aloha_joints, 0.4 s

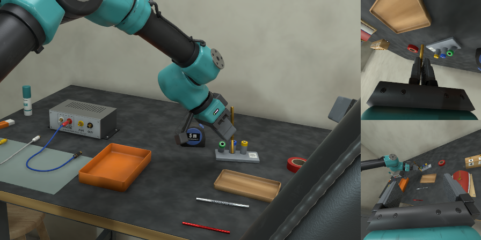R joints 21 11 121 101 47 56, 541 -290 1104, 82 55 -18, 46 -81 -37, 94. L joints -13 55 76 22 22 -43, 798 29 914, 45 -52 -72, 59 78 -20, 7. Camera -166 -311 1343, 83 41 -37, 46 -89 7
[-0.225, 0.951, 1.320, 0.383, 0.377, -0.747, 0.07, 0.369, 0.195, 2.103, 1.754, 0.818, 0.980, 1.00]

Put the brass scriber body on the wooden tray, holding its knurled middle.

[-0.251, 0.951, 1.343, 0.414, 0.398, -0.235, 0.00, 0.369, 0.194, 2.103, 1.754, 0.818, 0.980, 1.00]
